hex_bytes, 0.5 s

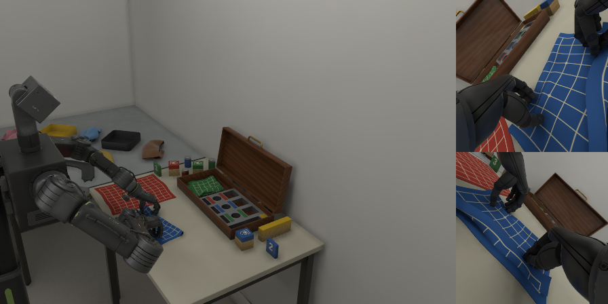R -276 1034 1429, 16 97 20, 58 -26 77, 0, tips 11 38 104, 19 40 105, 4 41 106, -11 38 102, -24 40 92. L -321 1034 1571, 0 100 0, -97 0 -22, 32, tips 13 -17 105, 18 -62 105, 3 -61 105, -11 -62 103, -23 -64 92. Base. Camera 1048, 1 42 91, 100 -2 0

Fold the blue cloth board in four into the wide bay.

81C7557D2800800800FFF8008008008008008008008008008008008008008008008008008008008008009938037FC7EF800800800800800800800800800800800800800800800
